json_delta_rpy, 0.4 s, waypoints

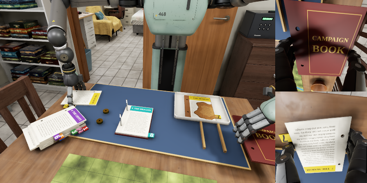R 363 -474 18, -2 0 -100, -99 -12 2, 126, tips 0 -75 144, 23 69 147, 0 69 147, -23 69 147. L 615 292 120, 0 -4 -100, 4 100 -4, 126, tips 0 79 143, 23 -72 146, 0 -71 146, -23 -71 146. Base. Camera 1013 -24 506, -83 -15 -54, -17 99 -1

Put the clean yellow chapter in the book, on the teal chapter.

{"right": {"position": {"x": 3.9, "y": 0.9, "z": 43.4}, "rotation": {"roll": 0.0, "pitch": 0.0, "yaw": 0.7}, "grip": 0.88, "thumb": {"thumb_x": 0.0, "thumb_y": 16.6, "thumb_z": 5.8}, "index": {"index_x": 0.0, "index_y": -10.2, "index_z": 1.0}, "middle": {"middle_x": 0.0, "middle_y": -10.1, "middle_z": 0.9}, "ring": {"ring_x": 0.0, "ring_y": -10.0, "ring_z": 1.0}}, "left": {"position": {"x": -0.1, "y": -0.1, "z": 0.4}, "rotation": {"roll": -0.1, "pitch": 0.0, "yaw": 0.0}, "grip": 0.93, "thumb": {"thumb_x": 0.0, "thumb_y": -19.5, "thumb_z": 6.9}, "index": {"index_x": 0.0, "index_y": 9.0, "index_z": 2.8}, "middle": {"middle_x": 0.0, "middle_y": 11.1, "middle_z": 3.0}, "ring": {"ring_x": 0.0, "ring_y": 9.6, "ring_z": 2.8}}, "base": {"forward": 0.0, "left": 0.1, "turn_left": 0.0}}
